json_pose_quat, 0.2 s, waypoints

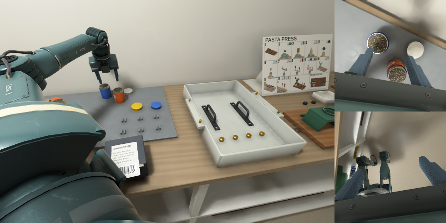R 391 -279 400, 0 0 -100, 0 -100 0, 110. L 367 732 113, 12 26 -96, 91 -41 0, 66. Base. Head 45 39. Camera 90 60 454, 55 55 -63, 70 -71 0
{"right": {"position": [0.391, -0.279, 0.400], "rotation": [0.000, 1.000, 0.000, 0.000], "gripper": 0.110}, "left": {"position": [0.367, 0.732, 0.113], "rotation": [0.077, -0.832, -0.536, -0.120], "gripper": 0.066}, "base": [0.000, 0.000, 0.000], "head": [0.779, 0.679]}

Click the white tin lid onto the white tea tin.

{"left": {"position": [0.422, 0.721, 0.110], "rotation": [0.068, -0.855, -0.499, -0.124]}}
